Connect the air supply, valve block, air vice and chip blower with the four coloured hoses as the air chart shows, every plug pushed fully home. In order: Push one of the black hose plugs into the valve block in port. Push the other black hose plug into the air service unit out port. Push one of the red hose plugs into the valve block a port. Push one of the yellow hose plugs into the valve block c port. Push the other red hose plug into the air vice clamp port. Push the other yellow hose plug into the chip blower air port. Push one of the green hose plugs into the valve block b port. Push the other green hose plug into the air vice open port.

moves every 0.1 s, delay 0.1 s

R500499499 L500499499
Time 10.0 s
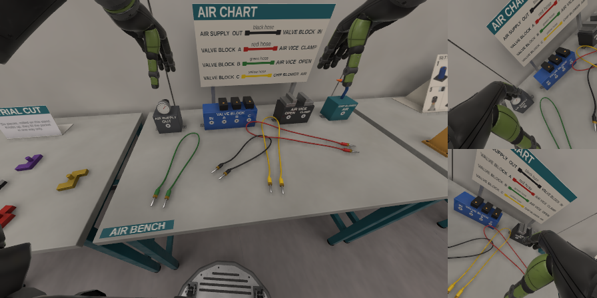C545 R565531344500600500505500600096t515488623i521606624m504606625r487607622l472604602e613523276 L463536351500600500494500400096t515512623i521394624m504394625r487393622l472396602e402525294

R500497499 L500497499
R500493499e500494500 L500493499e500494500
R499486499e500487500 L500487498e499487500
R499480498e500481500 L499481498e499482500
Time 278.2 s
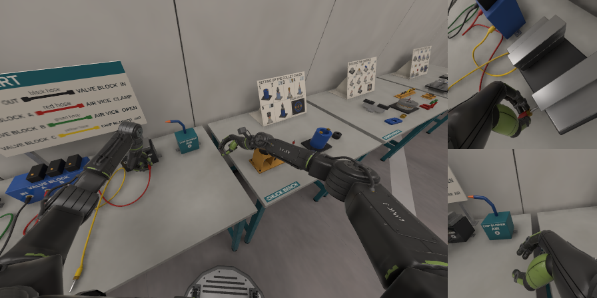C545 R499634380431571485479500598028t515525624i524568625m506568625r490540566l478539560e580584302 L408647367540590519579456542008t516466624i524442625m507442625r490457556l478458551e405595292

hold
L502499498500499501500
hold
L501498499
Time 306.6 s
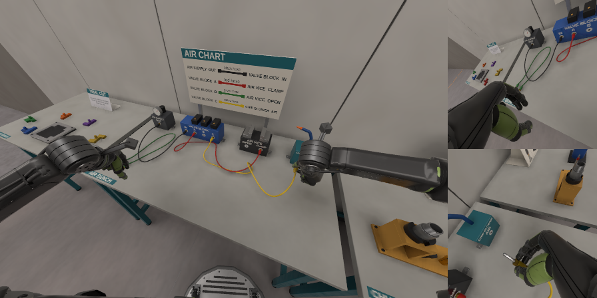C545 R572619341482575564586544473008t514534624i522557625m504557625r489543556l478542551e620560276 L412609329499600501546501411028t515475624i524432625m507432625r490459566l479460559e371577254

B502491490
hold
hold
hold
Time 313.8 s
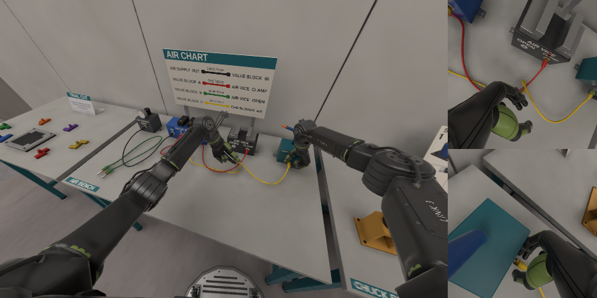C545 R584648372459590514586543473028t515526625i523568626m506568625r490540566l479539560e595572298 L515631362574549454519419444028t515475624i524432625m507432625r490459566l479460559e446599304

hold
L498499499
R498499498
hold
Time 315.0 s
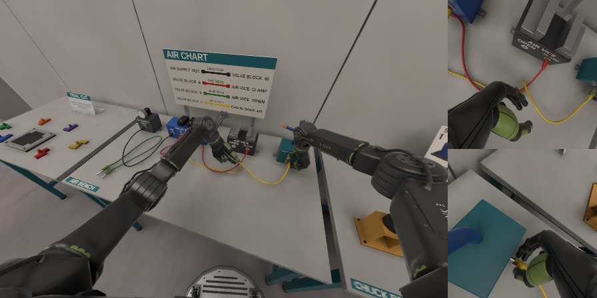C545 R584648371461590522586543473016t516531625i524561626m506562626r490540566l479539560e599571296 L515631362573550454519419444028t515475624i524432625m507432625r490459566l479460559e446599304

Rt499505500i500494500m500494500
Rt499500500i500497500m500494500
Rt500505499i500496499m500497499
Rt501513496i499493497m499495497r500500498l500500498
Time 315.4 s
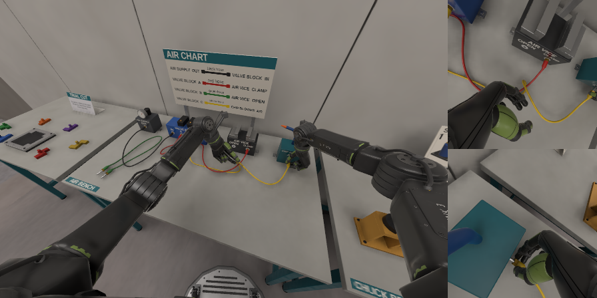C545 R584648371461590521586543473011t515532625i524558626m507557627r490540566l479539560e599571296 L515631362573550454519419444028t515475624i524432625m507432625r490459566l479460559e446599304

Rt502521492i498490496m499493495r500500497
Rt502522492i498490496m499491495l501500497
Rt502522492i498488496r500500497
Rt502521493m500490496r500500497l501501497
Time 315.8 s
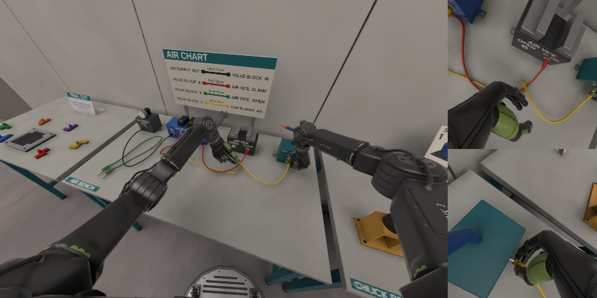C545 R584648371461590521586543473008t515535624i524557626m506557625r490540563l479539557e599571296 L515631362573550454519419444028t515475624i524432625m507432625r490459566l479460559e446599304

hold
Ri497488495r500500497l500500498
Rt501511497i498494498m499495498r500500499
Rt500500499i500501500m499500500r500500501l500500501
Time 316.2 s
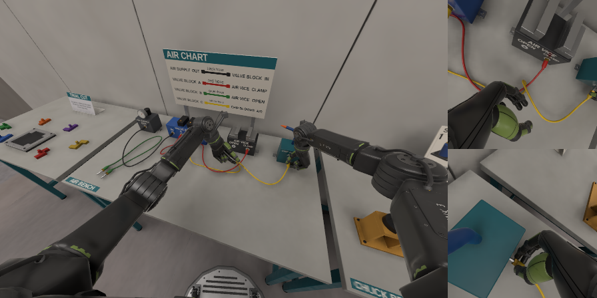C545 R584648371461590521586543473008t515534625i524557626m507557625r490540560l479540554e599571296 L515631362573550454519419444028t515475624i524432625m507432625r490459566l479460559e446599304

Rt500498500i500503500m499503500
Rt500496500i500504500m500505500
Rt500493500i500510500m500509500r500500502l500500502
Ri500508500m500508500r500500502
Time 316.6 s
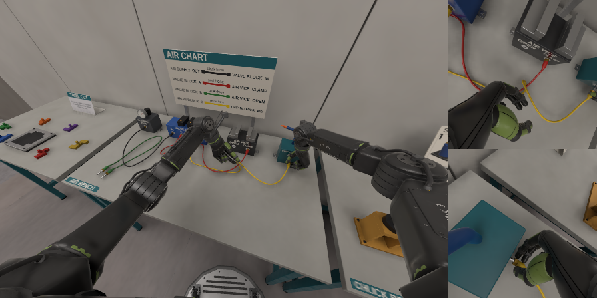C545 R584648371461590521586543473017t515530625i524562626m506562625r490540562l479540556e599571296 L515631362573550454519419444028t515475624i524432625m507432625r490459566l479460559e446599304

Rt500497500i499504500m500504500r500500502
Rr500500502l500500502
Rr500500502
Rr500500502
Rl501500501
hold
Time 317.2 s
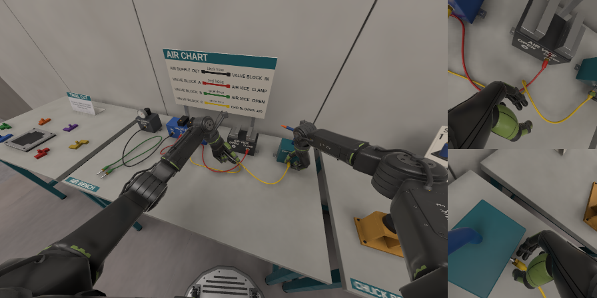C545 R584648371461590521586543473024t515527625i524566626m506566625r490540566l479540559e599571296 L515631362573550454519419444028t515475624i524432625m507432625r490459566l479460559e446599304

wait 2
R499499499
R498501499
R497502499
R498500499
hold
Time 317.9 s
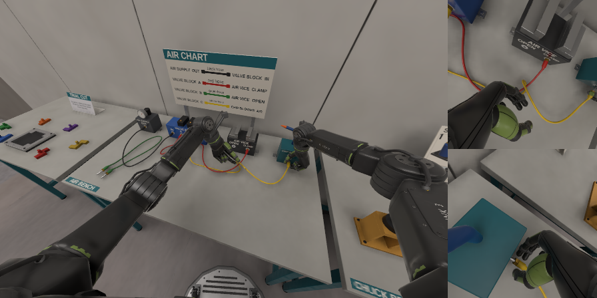C545 R583649371461590521586543473024t515527625i524566626m506566625r490540566l479540559e598572296 L515631362573550454519419444028t515475624i524432625m507432625r490459566l479460559e446599304

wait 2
Rt500507500i500492500m500495500
hold
Ri500492499m500495500
Rt500506500i500492499m500494500
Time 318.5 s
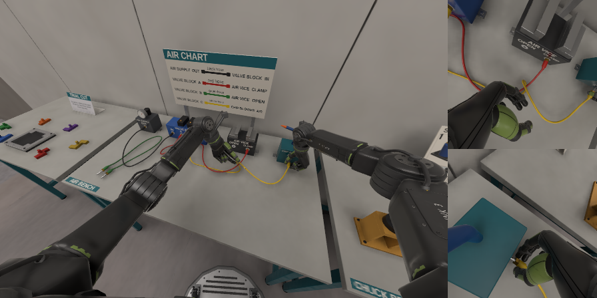C545 R583649371461590521586543473013t515532625i524559626m506561626r490540566l479540559e599572296 L515631362573550454519419444028t515475624i524432625m507432625r490459566l479460559e446599304

Rt500501499i500497499m500495500
Rm500494499
Rt500509497i499495498m500498498
Rt501519494i498492497m500496497r500500498l500500498
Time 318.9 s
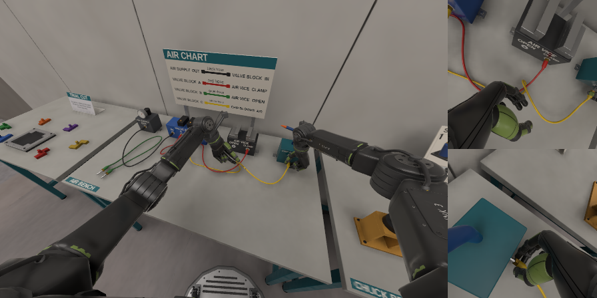C545 R583649371461590521586543473011t515531625i524558626m506557626r490540566l479540559e599572296 L515631362573550454519419444028t515475624i524432625m507432625r490459566l479460559e446599304

Rt502526491i498488496m500493496r500500497
Rt503525491m499491495l500500497
Ri497487495m499490495r500500497
Rt503523492r500500497l501501498
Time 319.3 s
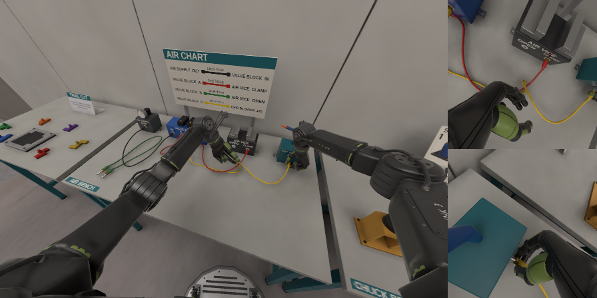C545 R583649371461590521586543473009t515535624i524558626m506559625r490540563l479540556e599572296 L515631362573550454519419444028t515475624i524432625m507432625r490459566l479460559e446599304

Rl501501498
Rr500500497l500501498
hold
Rr500501497l500500498
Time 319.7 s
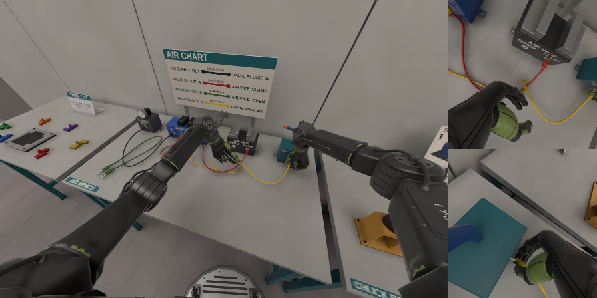C545 R583649371461590521586543473009t515535625i523558626m506559625r490540559l479541554e599572296 L515631362573550454519419444028t515475624i524432625m507432625r490459566l479460559e446599304

hold
Rr500501498l500501498
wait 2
R500498500498500501500t504530487i497483493m499487494r499501499l500500499
R500497501495499502500t504531486i497482493m499486493
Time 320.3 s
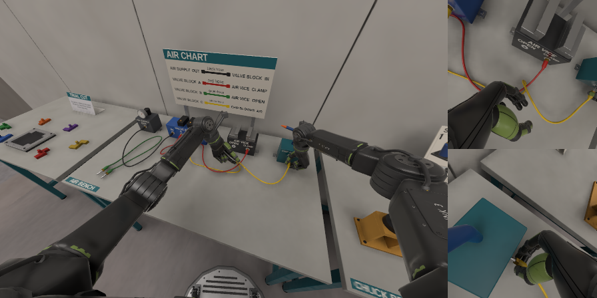C545 R584649371461590521586544473009t515535625i523558626m506559625r490541557l478542552e598572297 L515631362573550454519419444028t515475624i524432625m507432625r490459566l479460559e446599304

R500496501494498502500t505532486r500501499
R500496501494498502500r500501499
R500497500
R500498500
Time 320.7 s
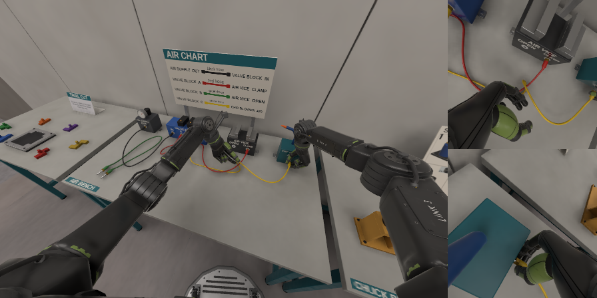C545 R584648372458590512585544471008t514535625i523558626m506559625r490542556l478542551e593572300 L515631362573550454519419444028t515475624i524432625m507432625r490459566l479460559e446599304

hold
hold
hold
R500498502
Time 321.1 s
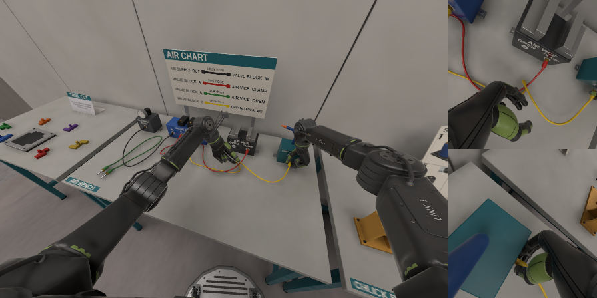C545 R584648372458590512585544471008t514535625i523558626m506559625r490543556l478542551e593572300 L515631362573550454519419444028t515475624i524432625m507432625r490459566l479460559e446599304

R500498503
R500498504
R501498505
R501498506 L499499500
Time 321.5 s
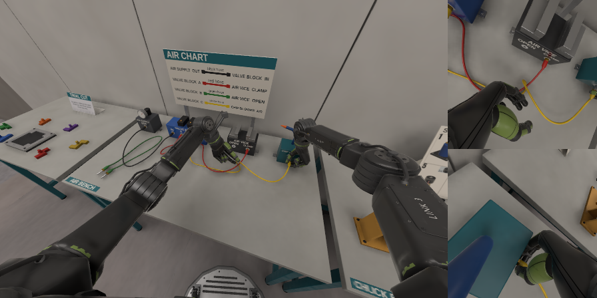C545 R585648374458590512585544471008t513535625i523558626m505559625r490543556l478542551e590573301 L515631363573550454519419444028t515475624i524432625m507432625r490459566l479460559e446599304

R500498505
R500498503
R500498503
hold
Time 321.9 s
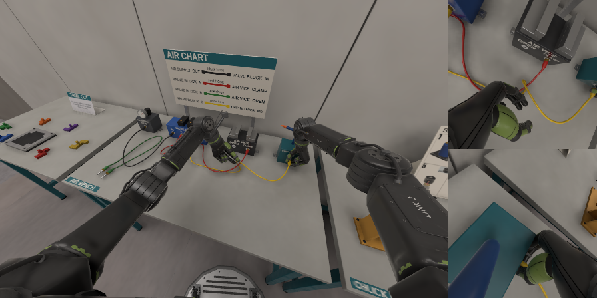C545 R585648375458590511585544470008t513535624i523558626m505559625r490543556l478542551e588573303 L515631363573550454519419444028t515475624i524432625m507432625r490459566l479460559e446599304

hold
R499498500t506524490i498486494m500489495
R498498498t502508498i500495499m500496499
R499498498t500499500i500501500m500501500
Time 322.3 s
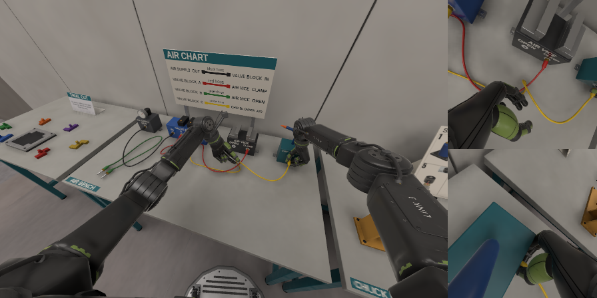C545 R585648374458590512585544470009t514535625i523558626m506559625r490543556l478542551e589573302 L515631363573549454519419444028t515475624i524432625m507432625r490459566l479460559e446599304

Rt499497500i500503500m500503500
R499498498503500498500t499495500i499505500m500505500
R498498497507500497500t501494500i500508499m500508500r500500503l500499504
R497498494511502495500t502496500i500506499m500505500r500499503l500499503
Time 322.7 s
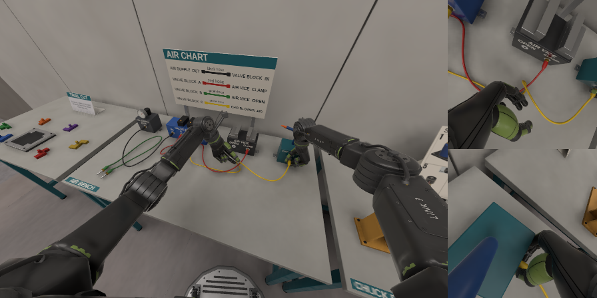C545 R584648374460590517586543473019t513530625i523563626m505564625r490542556l478541552e594572299 L515631362573549454519419444028t515475624i524432625m507432625r490459566l479460559e446599303

R497499491512505494500i501503499m501501500r500498507l501498506
R497499491513506493500i501500500r500499504l501499503
R496499491514507493500r500499503l500500503
R495500492513507493500i500499500r500500502l500500502e508496495
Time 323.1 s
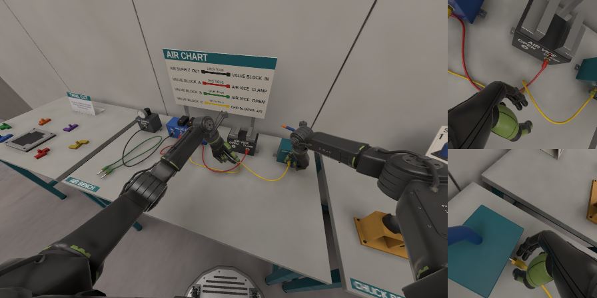C545 R584648372472588538588539474023t515528625i524566626m506565625r490541562l478540557e603570294 L515631362573550454519419444028t515475624i524432625m507432625r490459566l479460559e446599304

R496500492513506493500t500501500r500500502
R496500492513506493500r500500502
R496500492513506493500r500500502l501500501
R497500492513506493500r500500502
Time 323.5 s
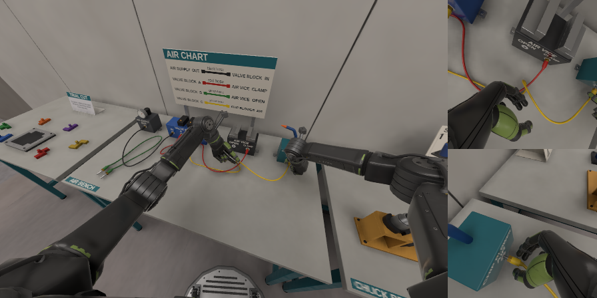C545 R583648370486581557590535473022t515529625i524566625m506565625r490541564l478539558e605570292 L515630363573549454519419444028t515475624i524432625m507432625r490459566l479460559e446599304

R496500492514506493500
R496501492514507493500l500500501
R496500494512506493500
R497499496507504496500
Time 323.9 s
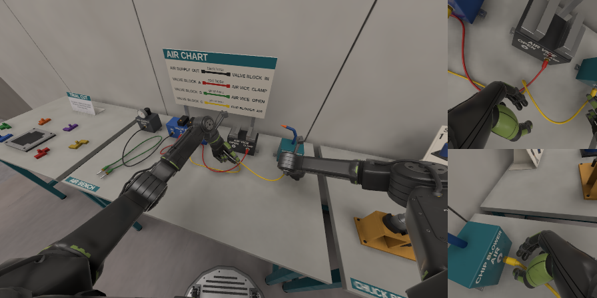C545 R582648367500569573591531471022t515529625i524566625m506565625r490541566l479539560e604573292 L515630363573550454519419444028t515475624i524432625m507432625r490459566l479460559e446599304

R498499498503501499500
hold
hold
R500499499t500506500i500495500m500495500
R500500499
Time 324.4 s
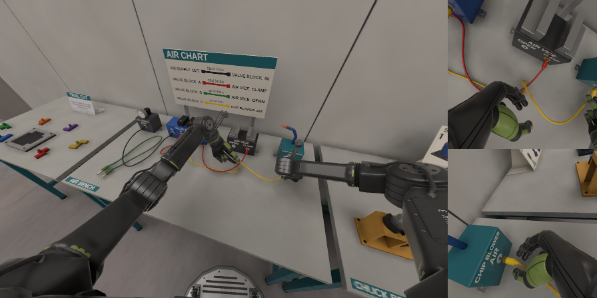C545 R582648367501567575591531471022t515529625i524565625m506565625r490541566l478539560e604574292 L515631363573550454519419444028t515475624i524432625m507432625r490459566l479460559e446599304

Rt500506500i500495500m500495500
Rt500506500i500495500m500495500
Rt500506500i500495500m500495500
Rt500506500i500495500m500494500
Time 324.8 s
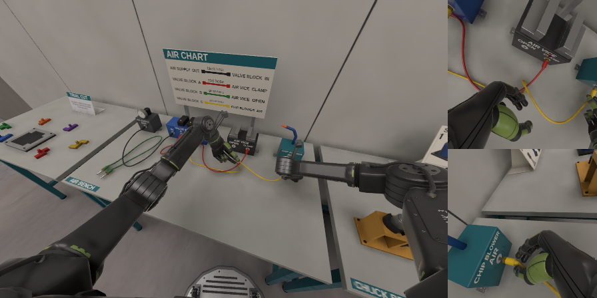C545 R582648367501567575591531471009t515535625i524559626m506558626r490541566l479539560e604574292 L515630363573549454519419444028t515475624i524432625m507432625r490459566l479460559e446599304

R500499499t500507499i500494500m500494500
Rt500508499i500499499m500494499
R501499501t500504499m500494500
R501499503m500494500
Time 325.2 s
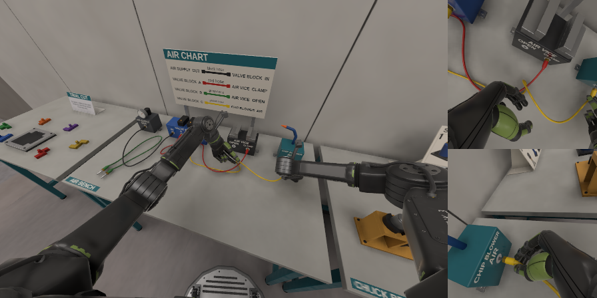C545 R582648367501567574591531471003t515537626i524556626m507553626r490541566l479539560e604574293 L515631363573549454519419444028t515475624i524432625m507432625r490459566l479460559e446599304

R502499506t501513495i499493498m499495497
R503498509t502516495r500500498l500500498
R504497512m499496497
R504497515t502514496i499495499m500497498r500500498
